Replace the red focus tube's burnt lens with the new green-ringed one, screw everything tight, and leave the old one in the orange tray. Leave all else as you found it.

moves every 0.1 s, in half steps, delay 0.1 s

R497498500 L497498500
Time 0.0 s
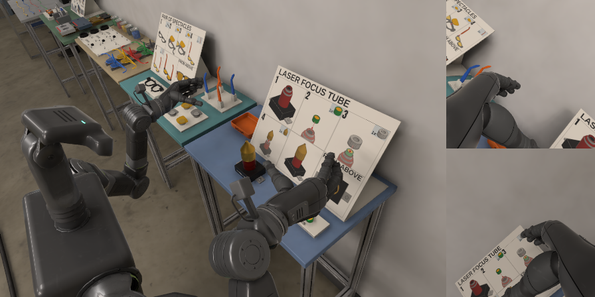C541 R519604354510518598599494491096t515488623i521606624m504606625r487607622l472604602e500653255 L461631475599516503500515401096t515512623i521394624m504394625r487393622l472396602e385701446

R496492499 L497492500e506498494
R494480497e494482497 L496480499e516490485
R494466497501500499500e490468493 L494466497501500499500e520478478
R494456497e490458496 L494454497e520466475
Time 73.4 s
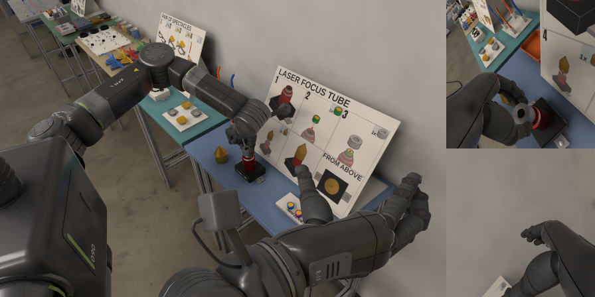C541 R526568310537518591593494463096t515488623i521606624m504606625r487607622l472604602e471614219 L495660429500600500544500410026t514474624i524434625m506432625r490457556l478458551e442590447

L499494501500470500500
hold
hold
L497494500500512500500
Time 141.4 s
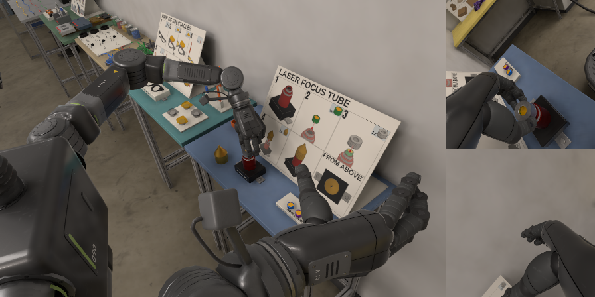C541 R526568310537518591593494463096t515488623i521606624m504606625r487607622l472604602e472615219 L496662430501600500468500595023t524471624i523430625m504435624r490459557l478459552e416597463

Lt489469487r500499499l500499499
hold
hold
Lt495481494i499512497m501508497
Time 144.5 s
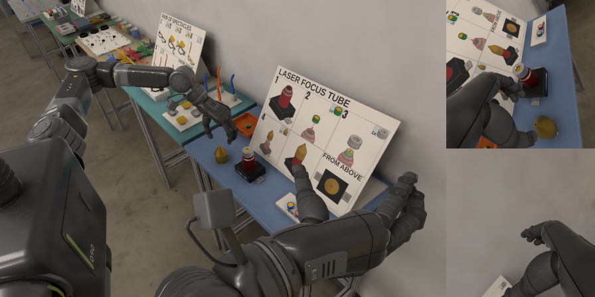C541 R525568310537518591593494464096t515488623i521606624m504606625r487607622l472604602e472615219 L473660446499600500408500540057t515489625i524417626m506417625r490460566l478461559e378599467

L496526504500476500500
L500512500500490500500
hold
hold
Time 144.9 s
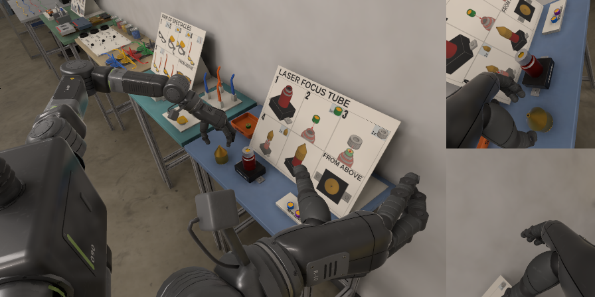C541 R525568310537518591593494463096t515488623i521606624m504606625r487607622l472604602e472615219 L472664447500600500403500525057t515489625i524417626m506417625r490460566l478461559e374600467

hold
hold
L503500500
L504500499
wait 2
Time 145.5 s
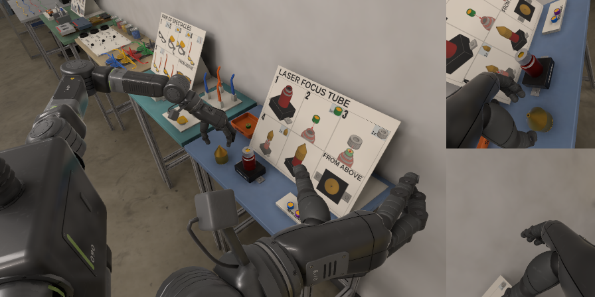C541 R525568310537518591593494463096t515488623i521606624m504606625r487607622l472604602e472615219 L472664447500600500403500525057t515489625i524417626m506417625r490460566l478461559e374600467

hold
L500504500
L500512500
L500524500
L500536500
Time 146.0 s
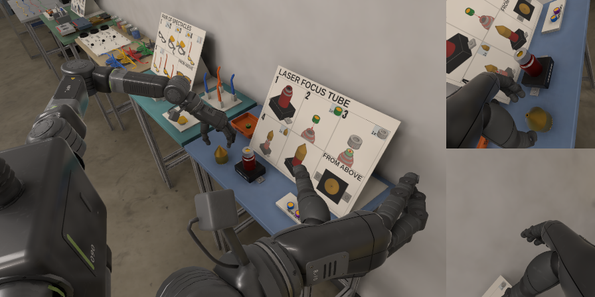C541 R525568310537518591593494463096t515488623i521606624m504606625r487607622l472604602e472615219 L472666447500600500403500525057t515489625i524417626m506417625r490460566l478461559e374600467

L500542500
L499544501
L500538500
L501530499
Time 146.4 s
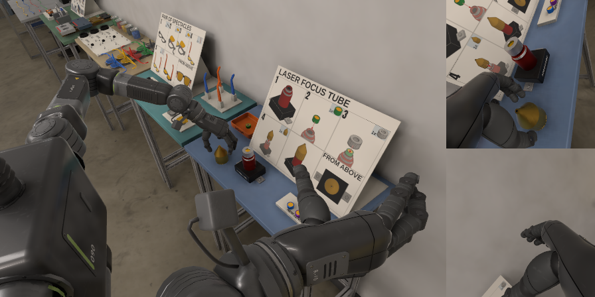C541 R525568310537518591593494463096t515488623i521606624m504606625r487607622l472604602e472615219 L472675448500600499403500525057t515489625i524417626m506417625r490460566l478461559e376601467

L500520500
L499512499
hold
hold
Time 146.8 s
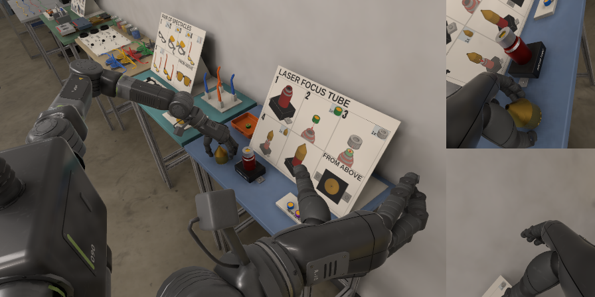C541 R525568310537518591593494463096t515488623i521606624m504606625r487607622l472604602e472615219 L472680448500600500403500525057t515489625i524417626m506417625r490460566l478461559e378601467

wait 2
Lt500497500i500502500m500503500
Lt500495500i500504500m500505500
Li500504500m500505500
Lt500496500i500505500m500505500
Lt500496500i500505500m500505500
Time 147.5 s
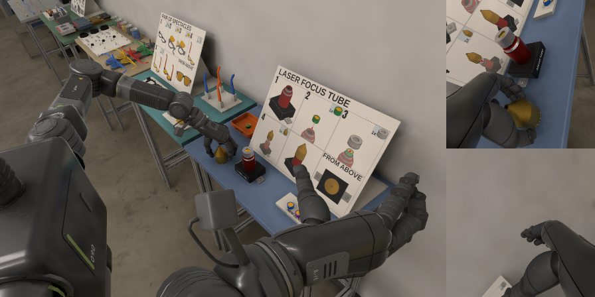C541 R525568310537518591593494463096t515488623i521606624m504606625r487607622l472604602e472615219 L472680448500600500403500525049t515485625i524420626m506421625r490460566l478461559e378601467

Lt500496500i500506500m500505500
Lt500496500i500506500m500505500
Lt500501500i500506500m500501500
Lt500496499i500503499m500502499
